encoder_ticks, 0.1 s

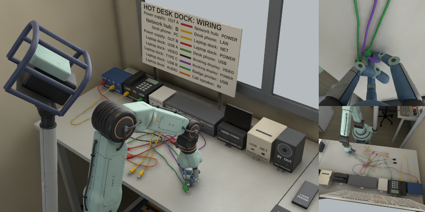R joints 7 -2 117 -2 50 46, 384 -55 16, -1 -6 -100, 63 -78 4, 19, tips 0 28 102, 12 4 147, -11 4 147. Torso joints 41. Base. Camera -501 -759 1179, 59 56 -58, 65 -76 -7
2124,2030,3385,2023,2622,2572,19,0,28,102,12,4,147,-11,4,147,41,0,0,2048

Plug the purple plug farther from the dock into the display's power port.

2123,2029,3381,2023,2626,2572,5,0,28,102,-7,1,138,9,2,138,41,0,0,2048
